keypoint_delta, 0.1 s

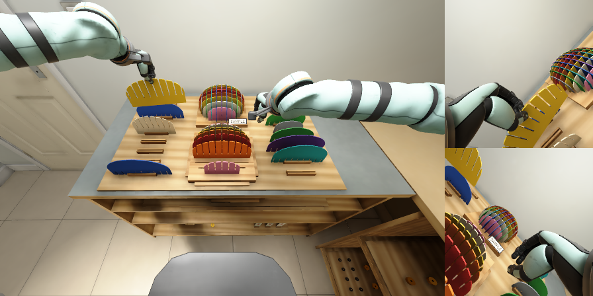R 115 343 402, -4 98 17, -9 -17 98, 10, tips 12 27 104, 18 50 105, 3 49 106. L -228 269 491, 1 99 13, -2 13 -99, 0, tips 15 -36 102, 17 -46 102, 5 -44 100. Base. Head 0 45. Camera 1370, 0 78 62, 100 0 0

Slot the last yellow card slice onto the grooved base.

R551504528501500500503502491t500501500i500500500m500500500 L547501464502501500502501500t501486493i500508496m500505497 B500500500 E500500
